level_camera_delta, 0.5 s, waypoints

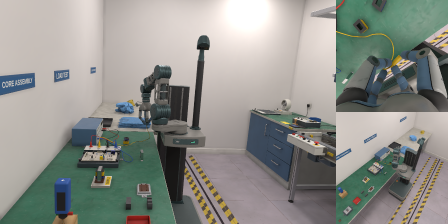R -138 446 1878, 8 99 -7, 98 -6 18, 3, tips 0 -13 157, 44 0 157, 0 9 156, -32 0 158. Base. Camera 607, 1 18 98, 100 -6 0

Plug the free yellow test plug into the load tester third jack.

R443436357492463523497t500504498i499500501m500495497r499500500 B500500500
